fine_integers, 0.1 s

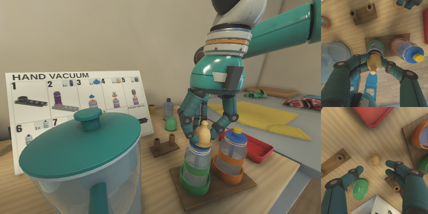R 565 -189 856, -3 1 -100, -96 28 3, 50, tips 0 -34 145, 12 33 146, -12 33 147. L 382 -114 933, 3 7 -100, 1 -100 -7, 24, tips 0 22 145, 12 -18 146, -12 -20 146. Base. Head -5 21. Camera 199 -8 1064, 93 -9 -35, -10 -100 0
56504,-18914,85624,18750,-24981,-460,5022,0,-3423,14537,1152,3307,14630,-1151,3310,14655,38177,-11428,93336,-30723,-198,-413,2424,0,2223,14488,1151,-1848,14577,-1152,-1973,14616,0,0,0,-957,3616

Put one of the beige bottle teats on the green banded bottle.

56573,-18963,85542,18747,-24977,-474,5026,0,-3472,14485,1151,3352,14619,-1151,3366,14632,38185,-11400,92551,-30724,-179,-348,957,0,1524,14297,1152,-1375,14515,-1151,-1459,14507,0,-9,-1,-951,3615
